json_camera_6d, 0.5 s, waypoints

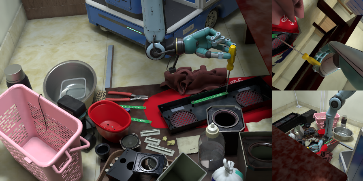R 327 -131 1301, 77 34 -54, 64 -53 56, 16, tips 17 40 147, 28 74 149, 8 74 149, -12 52 66, -26 49 61. Camera 1002, -10 -75 -65
{"arm": {"position": [0.327, -0.131, 1.301], "rotation": [0.093, 0.778, 0.622, 0.636, -0.527, 0.564], "gripper": 0.016, "thumb": [0.017, 0.040, 0.147], "index": [0.028, 0.074, 0.149], "middle": [0.008, 0.074, 0.149], "ring": [-0.012, 0.052, 0.066], "little": [-0.026, 0.049, 0.061]}}

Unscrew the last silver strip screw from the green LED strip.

{"arm": {"position": [0.324, -0.127, 1.302], "rotation": [0.104, 0.775, 0.624, 0.149, -0.632, 0.760], "gripper": 0.002, "thumb": [0.025, 0.070, 0.135], "index": [0.026, 0.057, 0.143], "middle": [0.007, 0.058, 0.141], "ring": [-0.012, 0.052, 0.066], "little": [-0.025, 0.049, 0.062]}}
